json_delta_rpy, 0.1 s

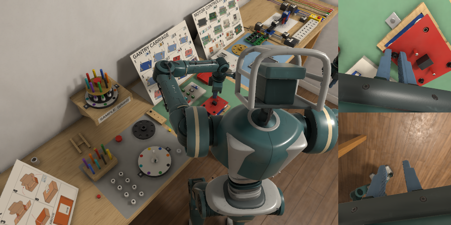R 458 -520 974, 0 1 -100, -30 -95 -1, 30. L 463 49 910, 1 1 -100, -98 18 -1, 14. Base. Camera -473 318 1946, 62 -2 -78, -3 -100 0

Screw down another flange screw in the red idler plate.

{"left": {"rotation": {"roll": 0.0, "pitch": 0.0, "yaw": 1.3}}}
